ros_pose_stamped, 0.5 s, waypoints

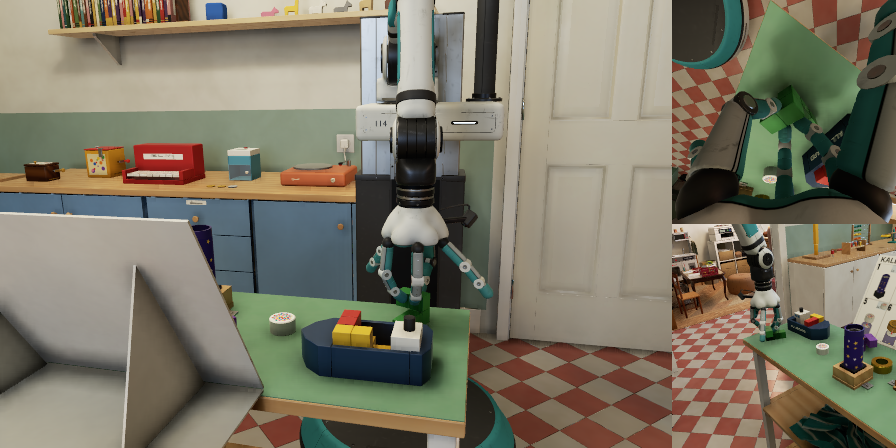R 543 48 52, 0 0 -100, 89 -45 0, 24, tips 0 -19 147, 111 -36 130, 11 17 146, -11 17 147, -111 -36 131. Camera 1391 91 379, -95 -19 -24, -19 98 -2
pose: {position: {x: 0.5428, y: 0.0481, z: 0.0521}, orientation: {x: -0.853, y: -0.522, z: -0.001, w: 0.001}}
gripper: {position: 0.0240}
thumb: {thumb_x: 0.0000, thumb_y: -0.0190, thumb_z: 0.1466}
index: {index_x: 0.1114, index_y: -0.0359, index_z: 0.1303}
middle: {middle_x: 0.0110, middle_y: 0.0174, middle_z: 0.1456}
ring: {ring_x: -0.0110, ring_y: 0.0173, ring_z: 0.1466}
little: {little_x: -0.1111, little_y: -0.0361, little_z: 0.1307}

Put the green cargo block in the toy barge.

pose: {position: {x: 0.5516, y: 0.0449, z: 0.0885}, orientation: {x: -0.817, y: -0.577, z: 0.000, w: 0.001}}
gripper: {position: 0.0056}
thumb: {thumb_x: 0.0000, thumb_y: 0.0130, thumb_z: 0.1221}
index: {index_x: 0.1000, index_y: -0.0323, index_z: 0.1392}
middle: {middle_x: -0.0014, middle_y: -0.0065, middle_z: 0.1292}
ring: {ring_x: 0.0022, ring_y: -0.0090, ring_z: 0.1280}
little: {little_x: -0.1001, little_y: -0.0325, little_z: 0.1394}
